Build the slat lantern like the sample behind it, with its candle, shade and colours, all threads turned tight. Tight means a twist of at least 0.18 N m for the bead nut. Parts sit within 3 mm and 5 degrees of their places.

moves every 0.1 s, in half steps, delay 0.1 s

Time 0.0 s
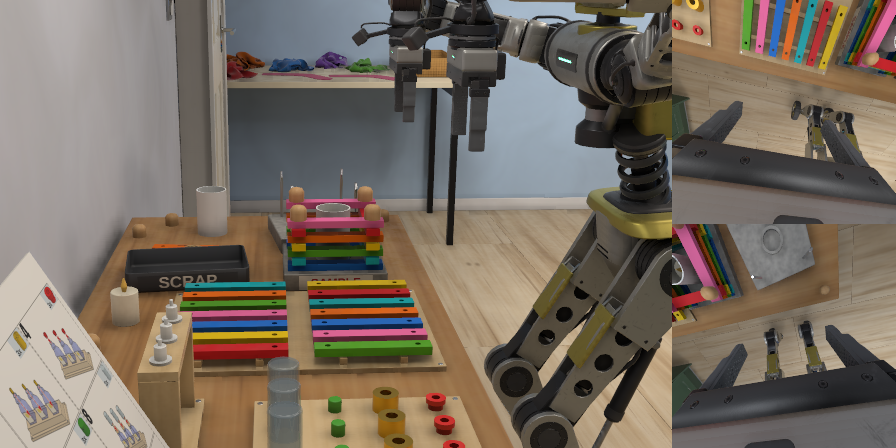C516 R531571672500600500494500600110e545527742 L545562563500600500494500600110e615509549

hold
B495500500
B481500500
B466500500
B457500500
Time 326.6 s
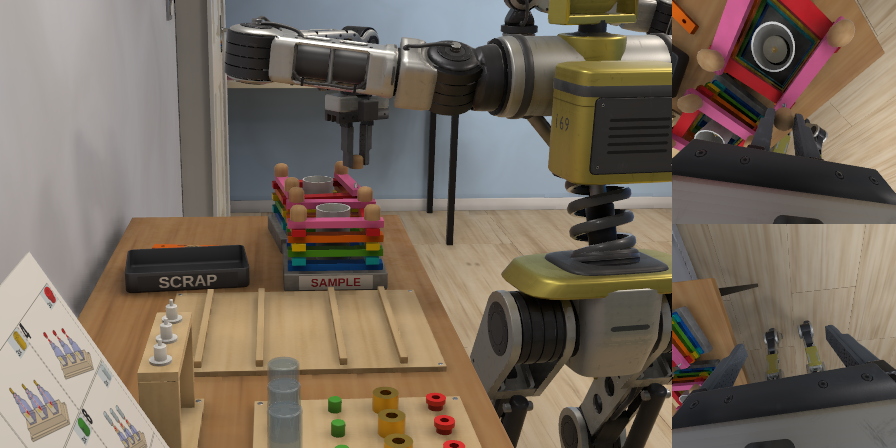C516 R587571694500600500598500519110e658526689 L509595660500600500583500556026e467537601

L500522500500500500500
L500516500
L500512500
L500510500
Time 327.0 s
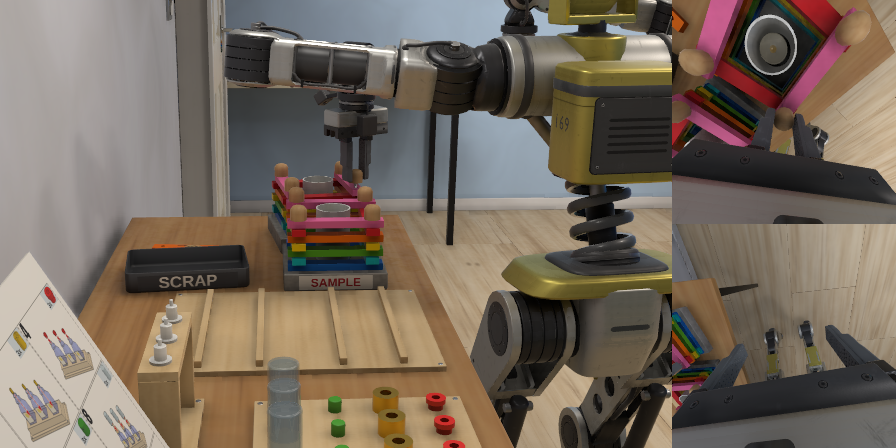C516 R587571694500600500598500519110e658526689 L508599660500600500583500556026e467537601

L500506500
hold
hold
L500502500500546500500e499494497
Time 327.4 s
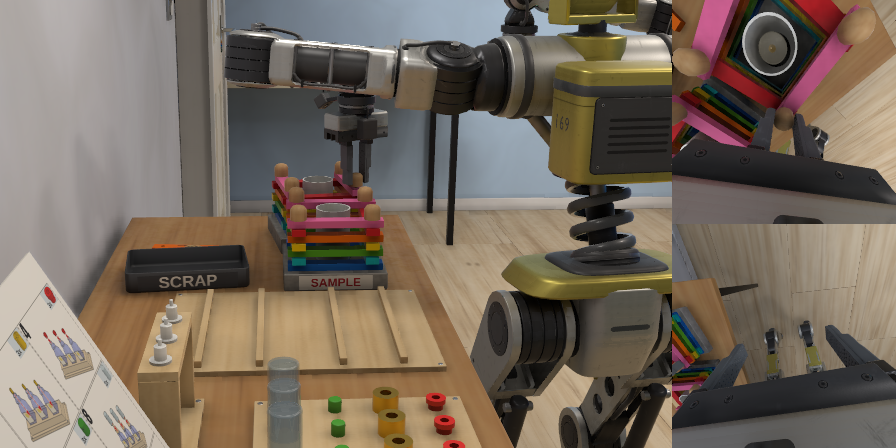C516 R587571694500600500598500519110e658526689 L508600660500600500583500556026e467538601

L500502500500592500500
L500502500500608500500
L500502500500610500500
L500502500500610500500
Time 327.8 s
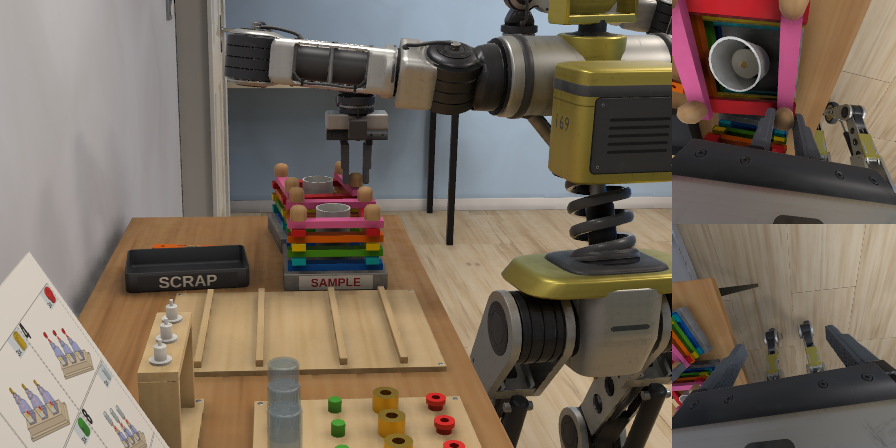C516 R587571694500600500598500519110e658526689 L509600660500600500599500485026e467537601

L500502500500610500500e499496497
L500502500500610500500
L500502500500610500500
L500502500501610498500
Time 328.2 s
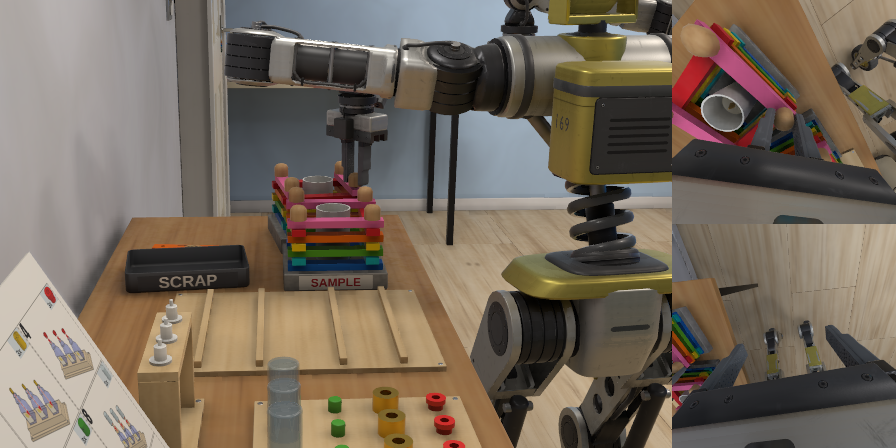C516 R587571694500600500598500519110e658527689 L509600660500600500564500423026e467537601

L500502500501610498500
L501502498500610500500e499498497
L500502500500610500500
L500502500500610500500
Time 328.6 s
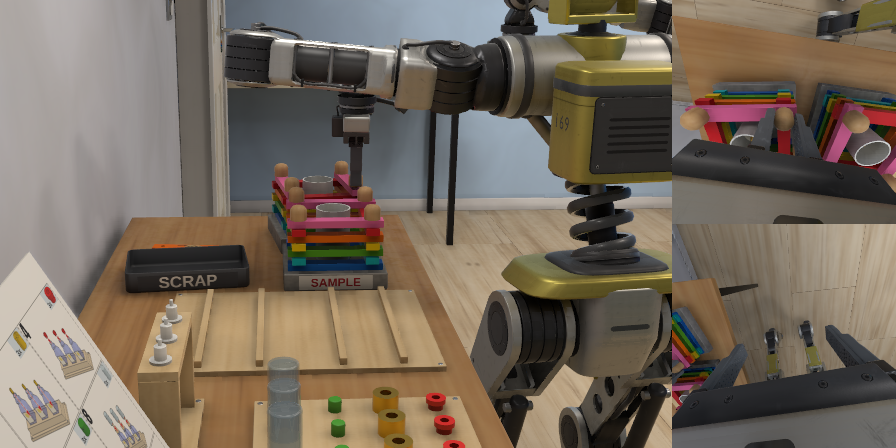C516 R587571694500600500598500519110e658526689 L509600660500600500477500403026e467537601

L500502500500610500500
L500502500500610500500e499500497
L500502500500610500500
L500502500500610500500
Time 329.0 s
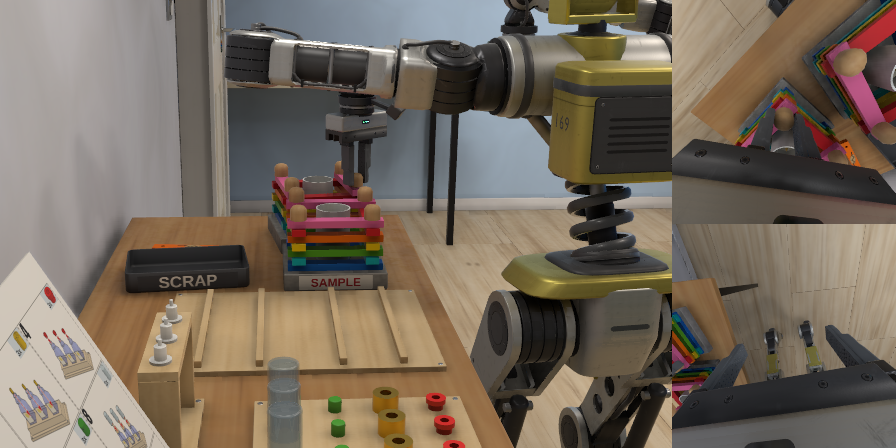C516 R587571694500600500598500519110e658526689 L509600660500600500418500442026e467537601

L498502499501610498500e501494496
L498502499501610498500
L498502499500602500500
L500502500500564500500
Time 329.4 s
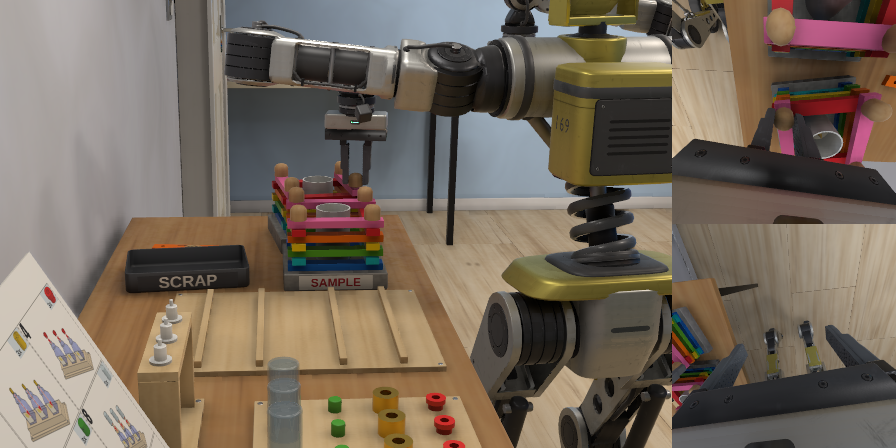C516 R587571694500600500598500519110e658527689 L509600660500600500404500529026e467537601

hold
hold
L500502500500500500500
hold
L498502499500500500510
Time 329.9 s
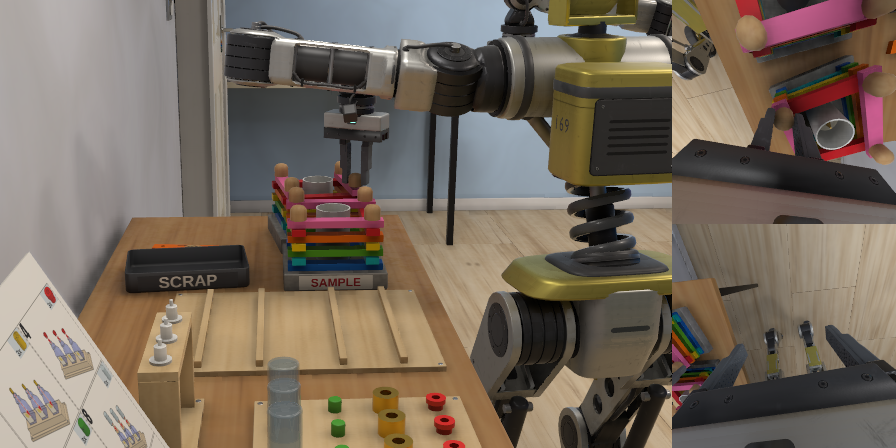C516 R587571694500600500598500519110e658527689 L509600660500600500408500539026e467537601

hold
hold
hold
L502500501500492500500
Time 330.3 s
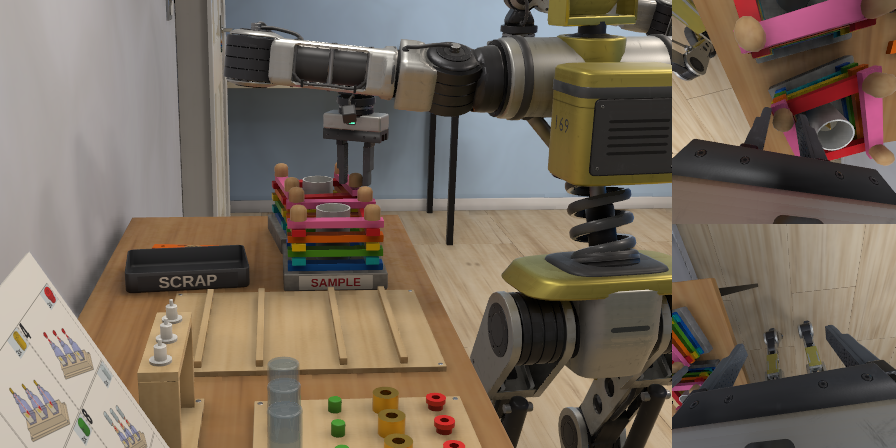C516 R587571694500600500598500519110e658527689 L508601659500600500408500539036e467537601

L502500501500454500500
L500500500500414500500
L498500499500396500500
L500500500500392500500
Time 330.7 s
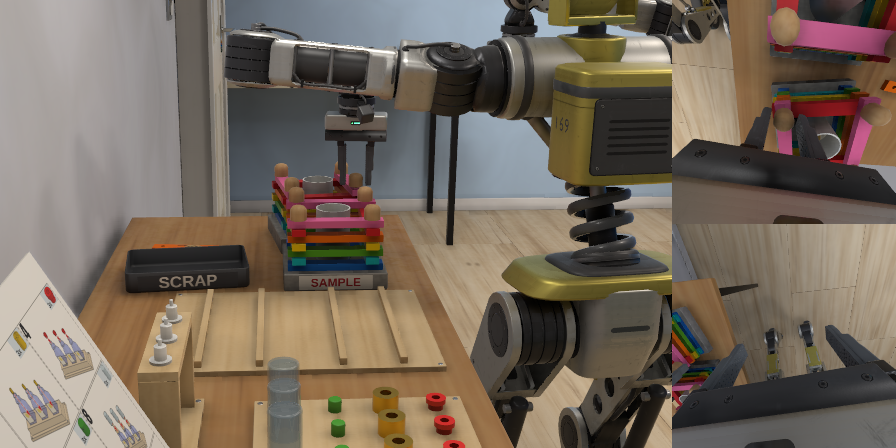C516 R587571694500600500598500519110e658527689 L508601659500600500401500487036e467538601

L500500500500392500500e499494497
L500500500500392500500
L500498500500392500500
L500500500500392500500
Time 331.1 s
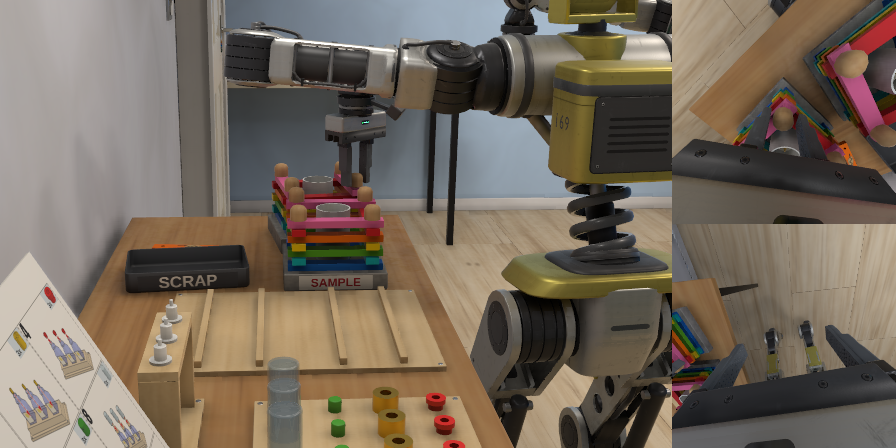C516 R587571694500600500598500519110e658526689 L508601659500600500442500419036e467537601

L500500500500392500500
L500500500500392500500
L500500500500392500500e503492503
L500500500498392499500
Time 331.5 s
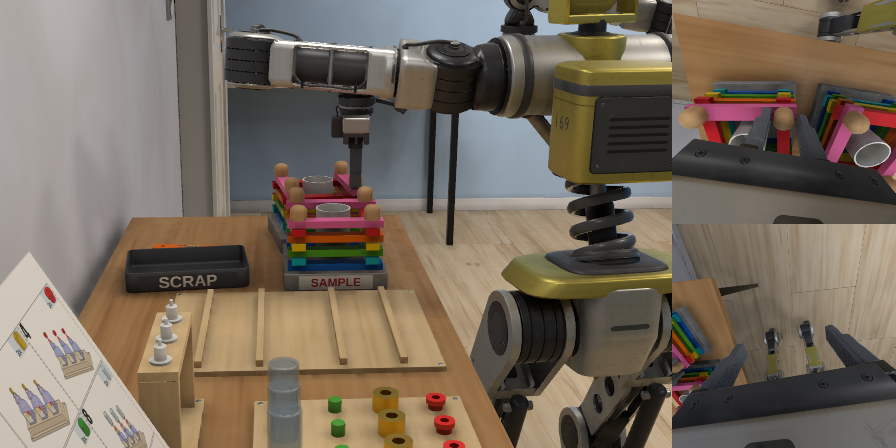C516 R587571694500600500598500519110e658526689 L508601659500600500509500400036e467538600

L500498500500392500500
L500500500500392500500
L500500500500392500500
L500500500498392499500
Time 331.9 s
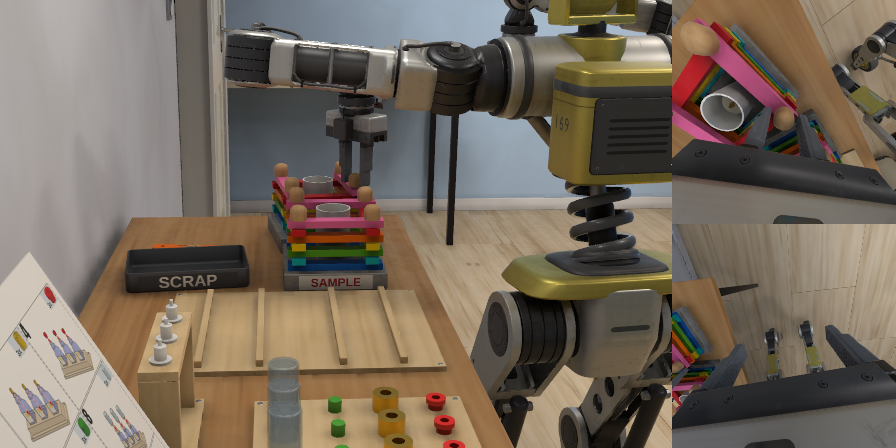C516 R587571694500600500598500519110e658527689 L508600659500600500578500438036e467537601

L500500500500392500500e501498503
L500500500500392500500
L500500500500392500500
L500500500500392500500
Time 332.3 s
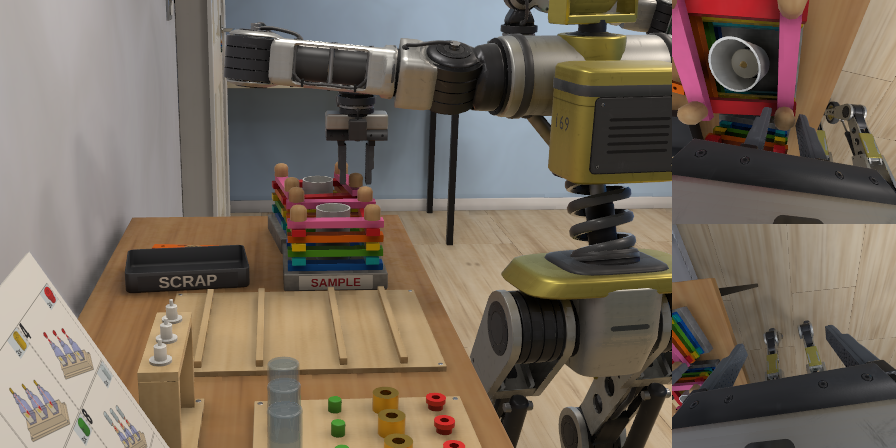C516 R587571694500600500598500519110e658526689 L508600660500600500599500514036e467537601

L500500500500392500500e500496500
L500500500500392500500
L500500500500392500500
L500500500500392500500
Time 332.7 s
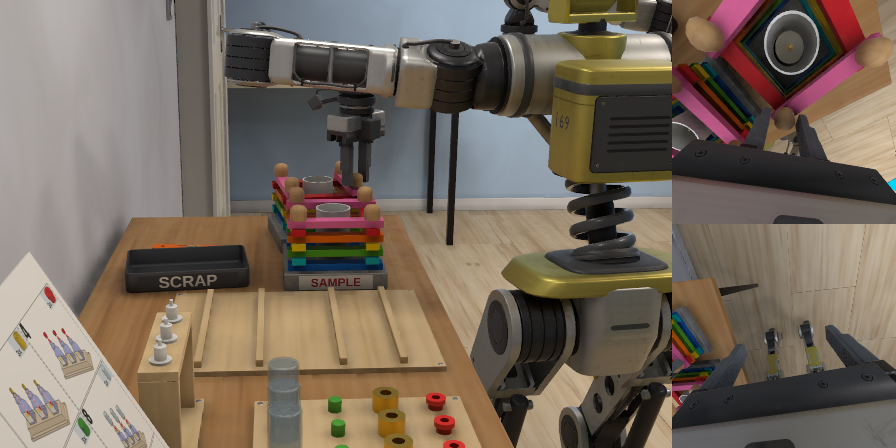C516 R587571694500600500598500519110e658526689 L508600659500600500549500587036e467537601

L500500500500392500500e502494501
L500500500501392498500
L501498503501392498500
L500500500500400500500
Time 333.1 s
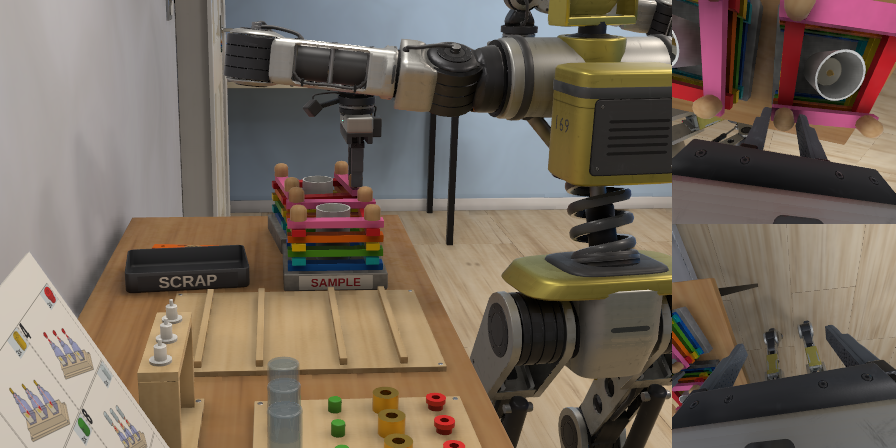C516 R587571694500600500598500519110e658527689 L508600660501600500470500595036e467537601

L500500500500436500500
hold
hold
L500500500500500500464
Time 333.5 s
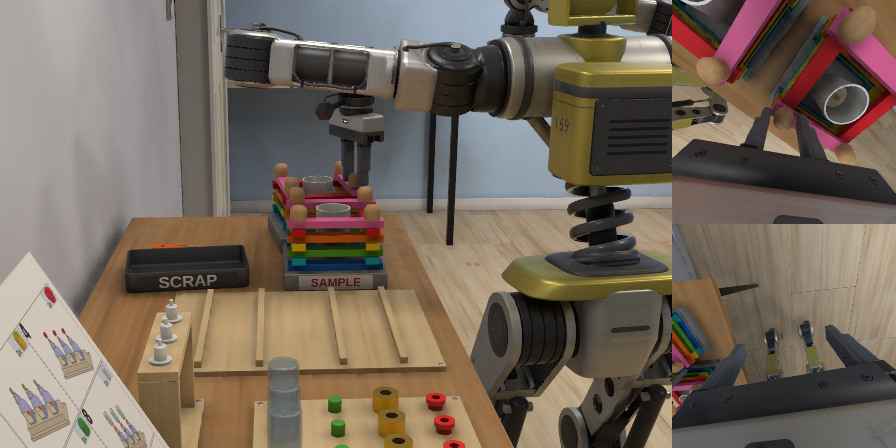C516 R587571694500600500598500519110e658527689 L508600660501600500445500583036e467537601

hold
hold
hold
L500500500500508500500
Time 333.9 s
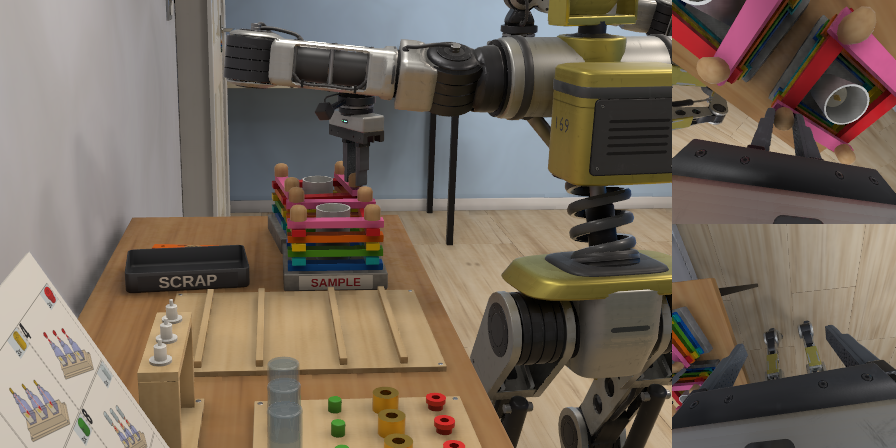C516 R587571694500600500598500519110e658527689 L508600660501600500445500583026e467537601

L500500500500546500500
L500500500500586500500
L500500500500604500500e501494503
L500500500500608500500
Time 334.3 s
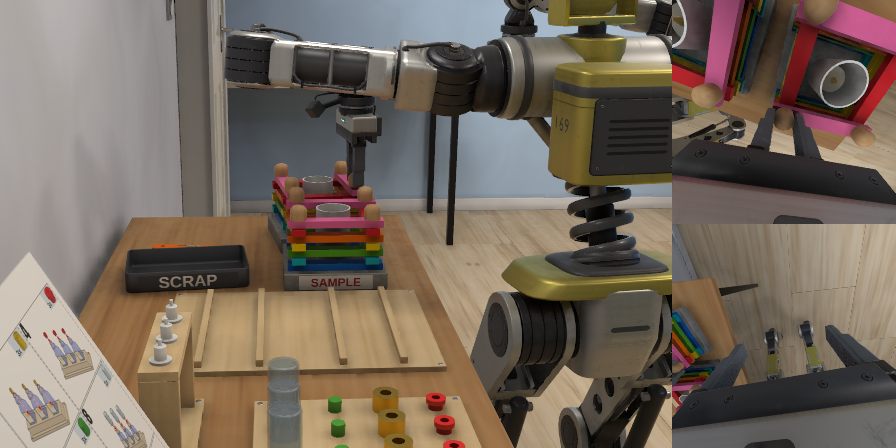C516 R587571694500600500598500519110e658527689 L508600660501600500495500600026e467537601

L500500500500608500500
L500500500500608500500
L500500500502608501500
L500500500502608501500e502494501
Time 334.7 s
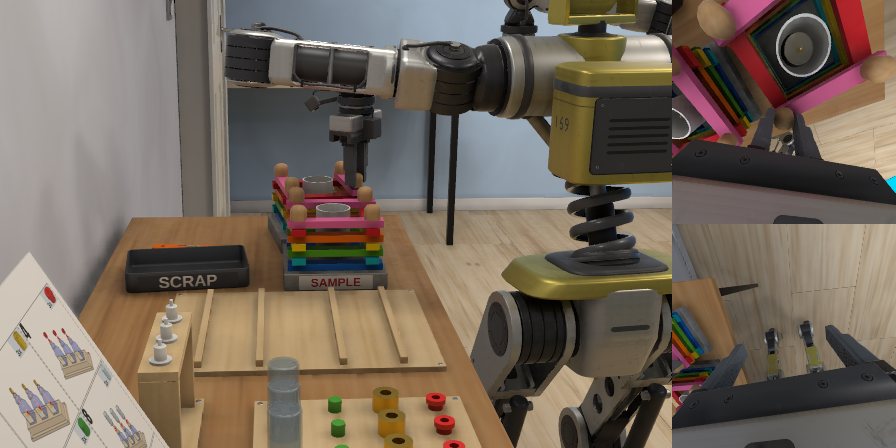C516 R587571694500600500598500519110e658527689 L508600660501600500561500579026e467537601

L500500500500608500500
L500500500500608500500
L500500500500608500500
L500500500500608500500
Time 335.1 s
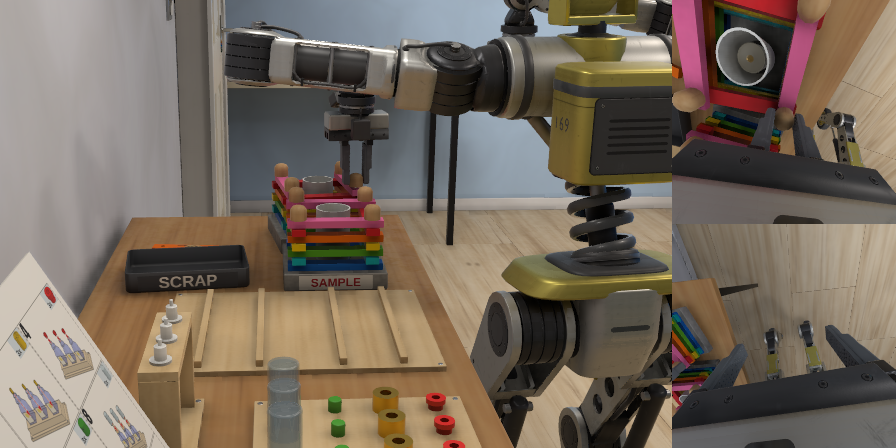C516 R587571694500600500598500519110e658527689 L509600660500600500600500500026e467537601

L500500500500608500500
L500500500500608500500e500496500
L500500500500608500500
L500500500500608500500
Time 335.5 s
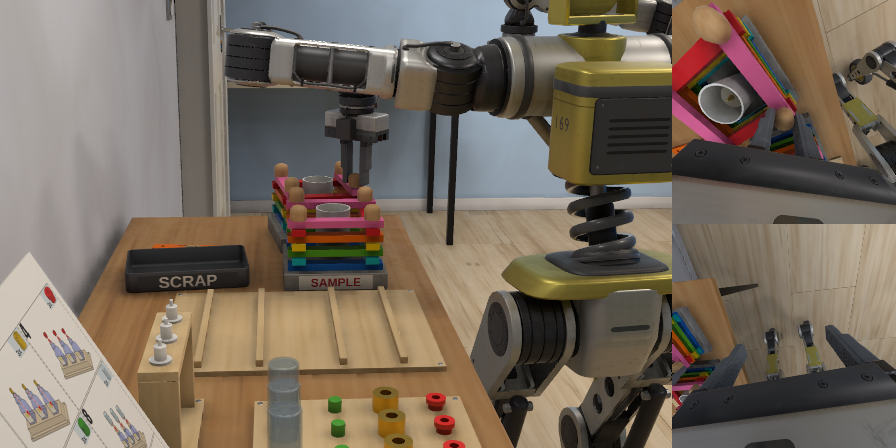C516 R587571694500600500598500519110e658527689 L509600660500600500576500435026e467537601

L500500500500608500500
L498500499501610498500
L498500499501610498500e500498496
L498500499500608500500
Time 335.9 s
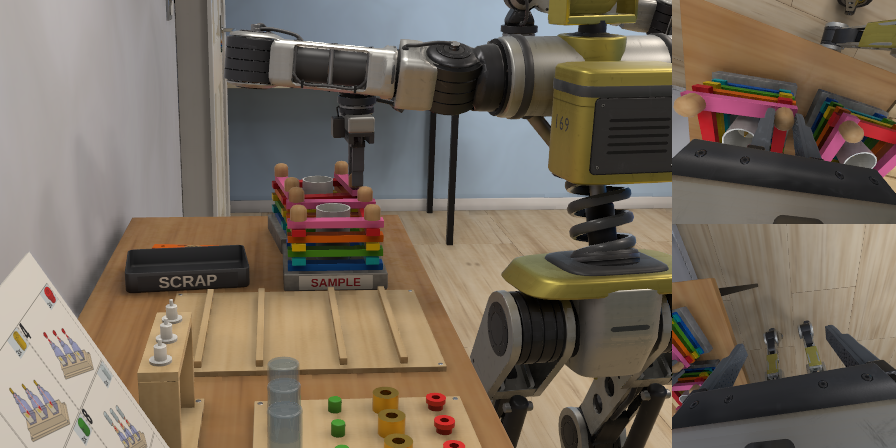C516 R587571694500600500598500519110e658527689 L509600660501600500504500400026e467538601

L500500500502608501500
L500500500502608501500
L500500500502608501500
L500500500502608501500e501496498
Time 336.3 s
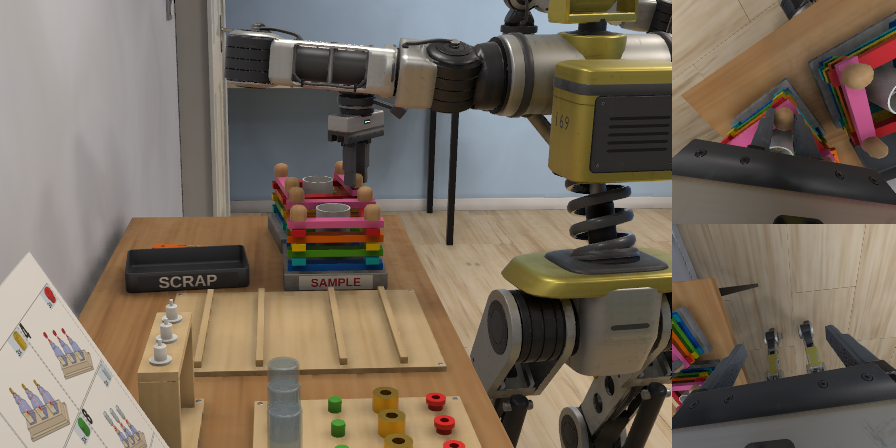C516 R587571694500600500598500519110e658526689 L509600660500600500430500428026e467538601

L500500500500608500500
L500500500500608500500
L500500500500608500500
L500500500500600500500
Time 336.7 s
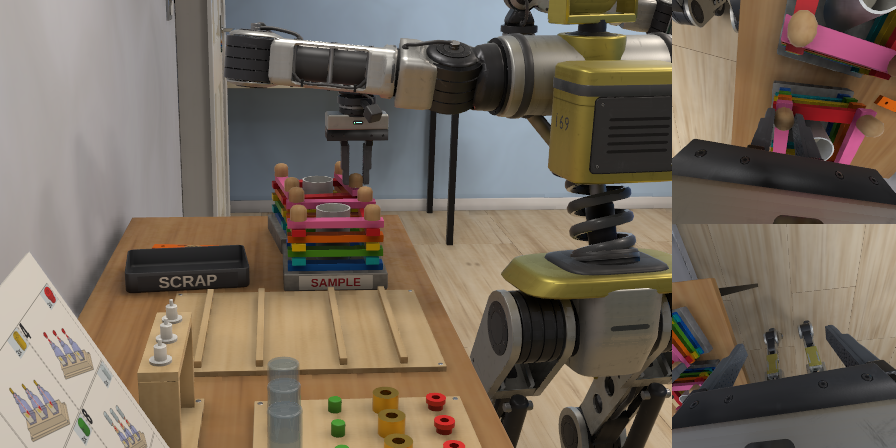C516 R587571694500600500598500519110e658526689 L509600660500600500401500511026e467538601

L500500500500564500500
hold
hold
hold
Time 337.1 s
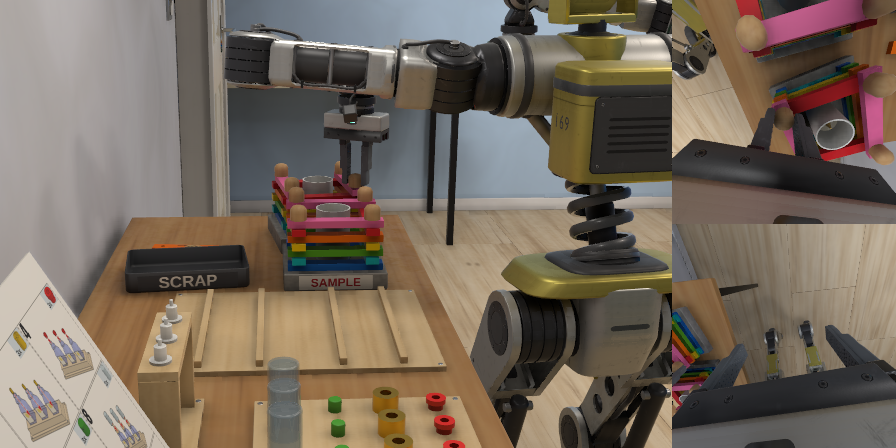C516 R587571694500600500598500519110e658526689 L509600660500600500408500539026e467538601

L500500500500500500510
hold
hold
hold
L500500500500476500500
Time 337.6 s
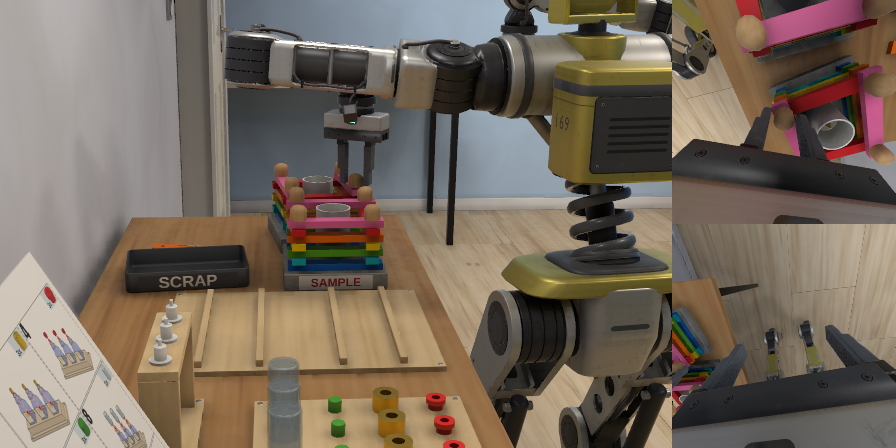C516 R587571694500600500598500519110e658526689 L509600660500600500408500539036e467538601

L500500500500432500500e499496497
L500500500500402500500
L500500500500394500500
L500500500500392500500e502494501
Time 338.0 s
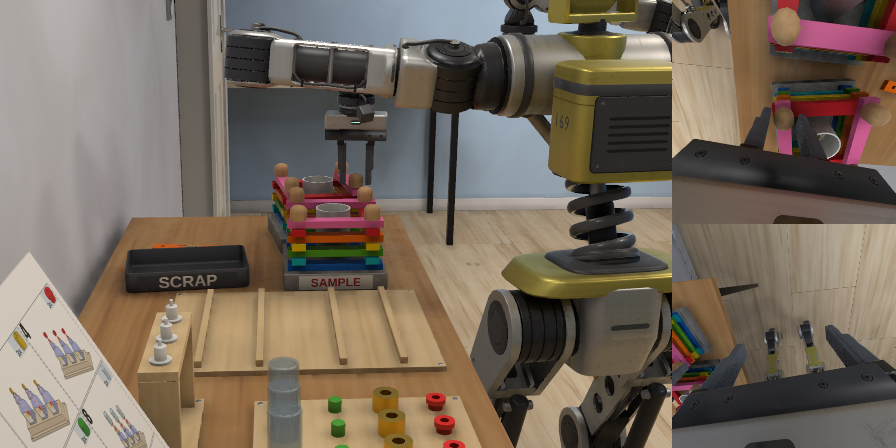C516 R587571694500600500598500519110e658526689 L509600660500600500401500486036e467538601

L500500500500392500500
L500500500500392500500
L500500500500392500500
L500500500500392500500
